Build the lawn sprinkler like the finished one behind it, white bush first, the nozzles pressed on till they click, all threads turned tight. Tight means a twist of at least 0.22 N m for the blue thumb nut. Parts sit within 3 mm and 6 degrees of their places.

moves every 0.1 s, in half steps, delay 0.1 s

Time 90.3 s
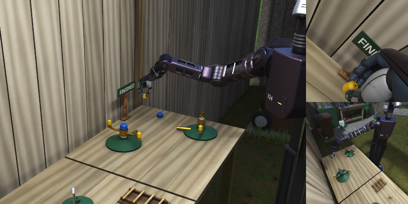C522 R493668681500600500411500545012t512528604i520553605m505551605r492535548l482534543e579637662

Rt501508498i500496499r499501499 B470469459
Rt500506498i500497499 B471470461
Rt500505499i500498499m500497499 B480479473
Rt500503499i500499499r500499501l500500501
Ri500499500m500498500r500499503l500500502
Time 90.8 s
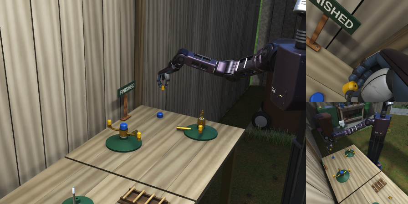C522 R518669717499600499417500556012t513527604i520552605m505551605r491536547l482534543e601637686

Rt500503499l501499503
Rt500505499i499498500m500497499
Rt500504499
Rt500503499i500499499r500500501
Ri500499500m500498499
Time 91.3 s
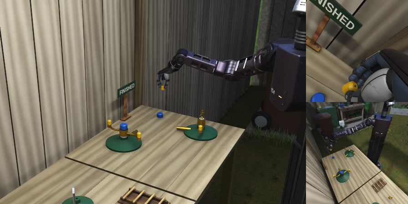C522 R516669714500600500417500556012t513527604i520552605m505551606r491535551l482533546e601637685

Rt500502500l500500501
Rt500505499i500498500m500497499r500499501
Rr500499500l500500499
Rt500506498r500500499l500500499
R516500495t501511496i499496498m500494497
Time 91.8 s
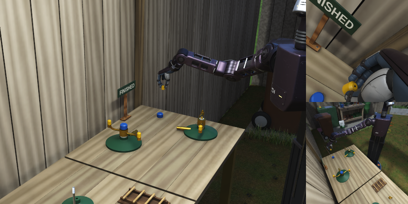C522 R517668714500600501417500556012t512527605i520552605m505551605r491534552l482533547e601637685

R535504489500498500500t502517494i498492497m500491496r500501498l500501499e542500515
R559508484503496499500t502520493i498490497m500490495l501501498e569492528
R577508480503494499500r500501498e583496526
R591512474501492498500m499490495r500501498l500501498e595506517
R598512473501492498500t502518493e602506509
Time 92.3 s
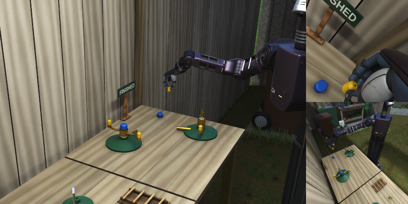C522 R527670712500600502416499554010t513528604i520552605m506551605r492535549l482534545e613636690

R601514472501490498500t501517494i499492497m499491496r500501498e603512498
R602516471501490498500t501515495e603522485
R602522471503490499500m500492496
R600524470504492497500t501514495i498493497
R594530469502492496500m500493497
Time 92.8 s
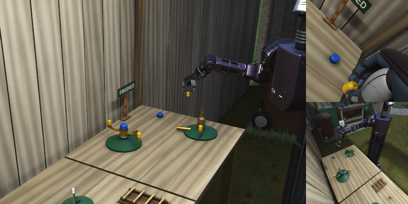C522 R552674705500600503412498547010t513528604i520551605m505550605r492536547l481535543e639641688

R581534466501494498500t501515495
R557538469501494498500t502518493i499491497m500491496
R532538474t502519493
R511528483m500490495
R501514489
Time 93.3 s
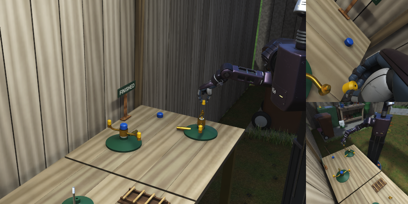C522 R570682698501600505409499542010t513528604i520552605m505550605r492536547l481535543e657646678

hold
hold
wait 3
R496500498
hold
R496500498
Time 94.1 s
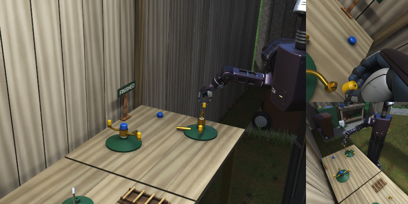C522 R570684697501600505409499542010t513528604i520552605m505550605r492536547l481535543e658647677

hold
hold
R495502488503500499500
R491504479506500497500
R489508478508500498500
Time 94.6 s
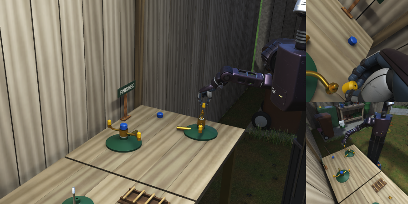C522 R570685696502600506409499542010t513528604i520552605m505550605r492536547l481535543e657647677

R490512481508500498500
R495512488
R498512495501500498500
R500514500494500499500
R498514504490500502500
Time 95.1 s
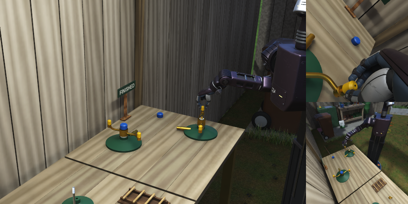C522 R568688693504599510409499542010t513528604i520552605m505550605r492536547l481535543e655649676

R499514506486500501500
R500516504483500502500
R501516503487500502500
R500516500490500502500
R501516498
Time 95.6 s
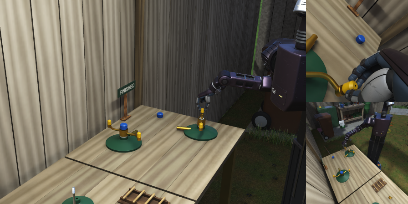C522 R568691694502600498409502542010t513528604i520552605m505550605r492536547l481535543e655649676

R499516497
R499514497
R499514497
R500518496
R500520496
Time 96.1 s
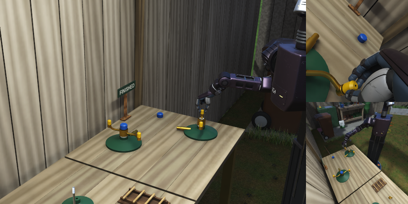C522 R568693694501600496409503541010t513528604i520551605m505550605r492536547l481535543e655649676

R500520496
R497520496
hold
R500514496t504519492m499492497
hold
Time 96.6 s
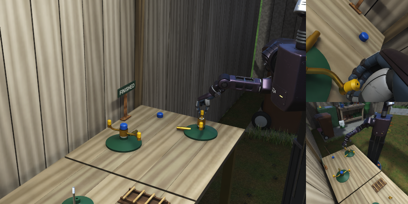C522 R568696694501600496409503541008t511529604i520551605m505548603r492536547l481535543e655650675

hold
Rt506518493i498490497m500494498
R498506495t503509497i499494498m500497499
R498502495t500499500i500499500m501500500
R498496495t500498500i500502500m500502500
R498492495t500496500i500504500m500504500
R499486493t501489500i500511500m500512500r500500501l500500501
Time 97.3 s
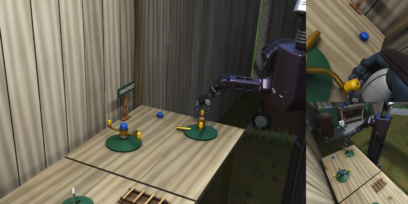C522 R568696694502600496409503542011t510527604i520553605m505549604r492536547l481535543e655650675

R499482493t502488501i500510500m500514501r500498505l501498503
R498472495t501489501i500510500m500513501r500499504l500499503
R497460496t501490500i500508500m500511501r500498505l501498503
R485448503r500499504l501498503e486476526
R461440513500504500500m501504500l501499503
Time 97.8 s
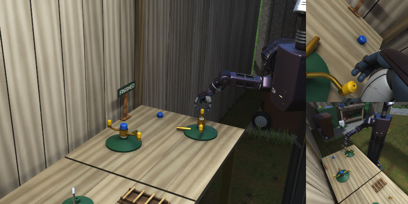C522 R568690693502600496409503542040t512514604i520567605m505566605r492535552l482534546e656649677

R435450524503506499500t500498500
R413470531503510499500r500500501
R400490535502512501500r500500501l500500501
R397504536502512501500
R399516537504514502500
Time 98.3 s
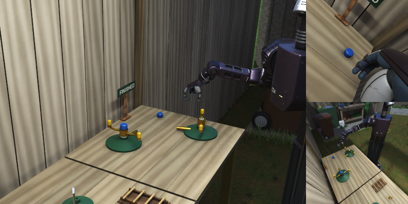C522 R552680699502600497412503547048t512509604i520570605m506570605r492534555l482532549e639644685

R401524536504514502500
R402532534504514502500
R405538533504512502500
R411546532504512502500
R420552527504510502500
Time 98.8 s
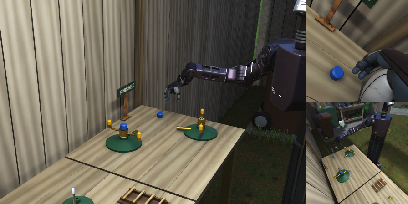C522 R527687709501600498418502557048t512509604i520570605m506570605r492534555l482532550e612643685

R439552517504506502500
R465552506504504502500
R487540500
R497522496
hold
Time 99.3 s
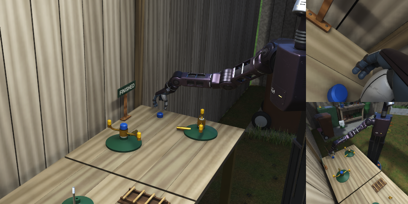C522 R513699714501600500422501562048t512509604i520570605m506570605r492534555l482532550e594645676

hold
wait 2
R502498496
R504498497
hold
hold
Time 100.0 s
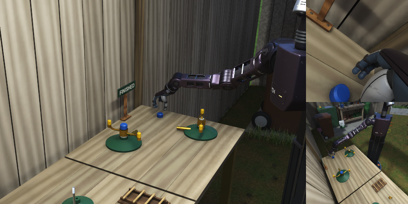C522 R513700714500600500422500562048t512509604i520570605m506570605r492534555l482532550e594645676

hold
R503512499
R503526499
R502536496
R502536496t500506500i499495500m500495500
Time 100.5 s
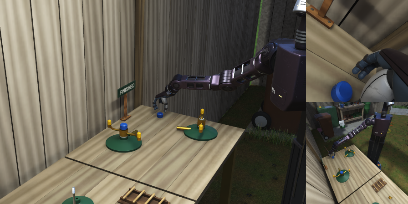C522 R514703714500600500422500562048t512509604i520570605m506570605r492534555l482532550e594646675

R502532496
R501524498i500495500m500495500
R501512498t501503500i500499500m500499500
Rt501509499i500496500m500496499r500500498l500501499
Rt500503500i500499500m500498500r500499500l500501500
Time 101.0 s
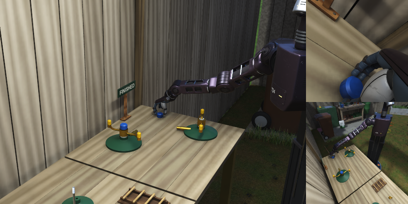C522 R514710714500600500422500562037t513515604i520564605m506564605r492534555l482532550e590646672

Rt500508499i500495500m500495499r500500498l500501499
Rt500497501m500496501r500500501l500500501
Ri500496500m500501500
Rt500504500i500499500m500499500
Rt501512497i499497499m500496498r500500498l500500498
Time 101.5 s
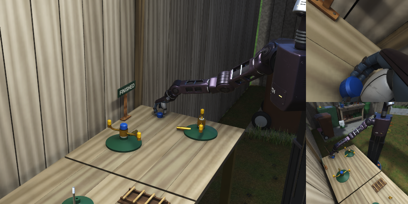C522 R514710714500600500422500562031t513517605i520560605m506561605r492534555l482533550e590646672

Rt501513497i499496499l501500498
Rt501508498
R502498496t500509498i499493499m500495499r500500498l501500498
Rr500500498
Rt500511498i500492499m499494499r500500498l500500498
Rt501512498r500500498l500500498
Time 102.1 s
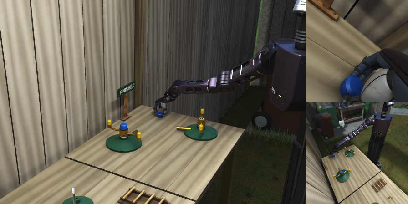C522 R514710714500600500422500562028t513520604i519560605m506560605r492534552l483533547e590647672

Rt501513497r500500498
R501486498t501515496m500494498r500500498l500500498
R500466500i499492498r500501498
R507448495499492502500m500493498l500501498
R522446480499478502500
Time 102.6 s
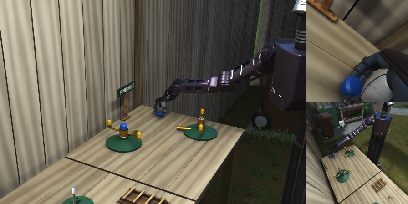C522 R513707714500600500422500562027t512520604i520560605m505560605r492534549l482533544e592646673

R534452470500466500500t502516496i498491498r499501499
R538458466500462500500t502518496m500492498l500501499
R538466466498460499500
R536472467498460499500r500501499
R535476469498460499500t502517495i499490497
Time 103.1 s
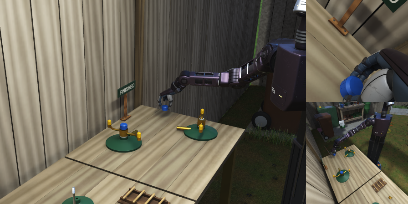C522 R521696708500600500408500539027t512520605i519559605m505559605r491535548l482535543e607644683

R535478469500460500500
R532480470500460500500
R531480471498460499500
R531482471498462499500
R530484473500462500500
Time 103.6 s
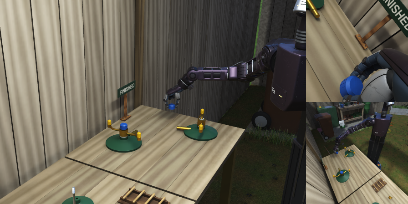C522 R529690701500600500400500505027t513520604i520559605m505559605r492536547l482535542e617639689

R530484473500462500500
R530484473498460499500
R531486471498460499500
R529486470500462500500
R529486470500462500500
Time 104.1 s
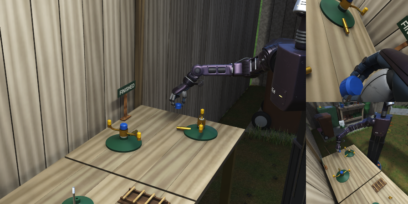C522 R537687694500600500404500470027t513520604i520559605m505559605r492536547l482535542e623635692

R531488471499462497500
R530488473499462497500
R531488471500460500500
R531488471500460500500
R532490470500462500500
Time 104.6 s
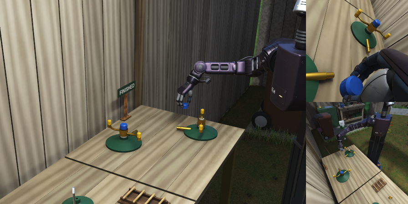C522 R545683687500600500420500440027t513520604i520559605m505559605r492536547l482535542e627633693

R533490468498462499500
R535492469499462497500e508486506
R536492467501462498500t500518495i499491498e505474512
R538494466501460498500e506468514
R540496463498460499500e507468513
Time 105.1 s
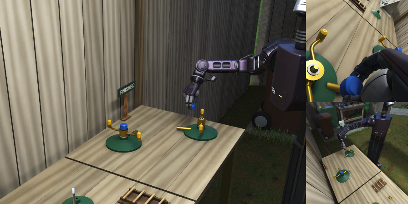C522 R553681680501600500445501416027t513520604i520559605m505559605r492536547l482535542e629631694

R541498461498462499500e508470511
R540506463500466500500e504472509
R533520468500470500500e499482506
R523524478498480499500e496492503
R510514490e497500501
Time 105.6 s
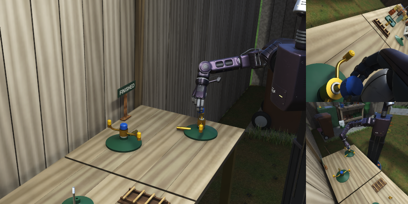C522 R563683671501600500474500403027t511520604i520559605m505559605r492536547l482535542e630624697

hold
R499498497
Rt503517495m500492497
hold
hold
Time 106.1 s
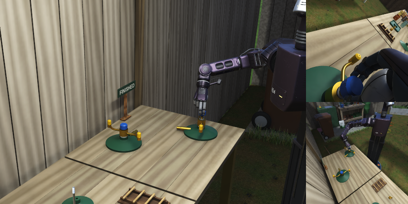C522 R565684670501600500478500403027t512520604i520559605m505559605r492536547l482535542e630624697

hold
R498500499
hold
hold
hold
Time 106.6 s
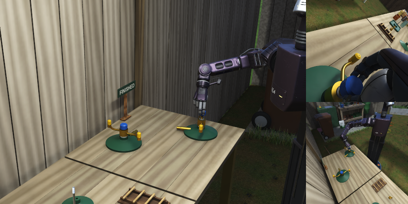C522 R564684670501600500478500403027t513520604i520559605m505559605r492536547l482535542e630624697

R500504496504498500500
R499508493506498501500
R499510493
R500512496t500517496
R501512498
R501510498
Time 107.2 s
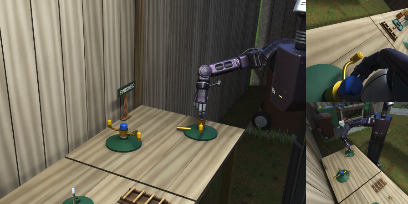C522 R564686669501600502479502402027t513520604i520559605m505559605r492536547l482535542e629624697

R501506498
R501508498
hold
Rt502518495m500493498
R499500497
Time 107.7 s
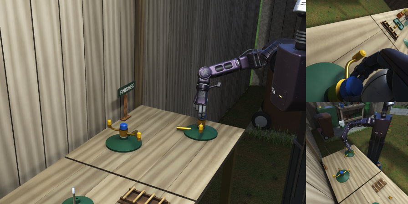C522 R564688669501600502478502402027t511519605i520558605m505559605r492536547l482535542e629624697

hold
hold
R499500497502548501500t501509498i500496499m500497499
R499500497501596503500t499500500i500499500m500499500
R503498499501622503500t499500500i500501500m500501500e604546467
R501498498501624503500e595562453
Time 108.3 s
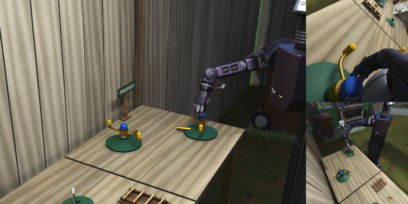C522 R565688669501600502441503420029t510518605i520559605m505560605r492536547l482535542e637626695

R499498497503624504500t501501500
R498498499502622505500e557600419
R498500499502624505500i499499500m500497499e529612407
R496500498500618504500t501496500i499503500m500501499e498598415
R496498498498580504500i499503500e487552457
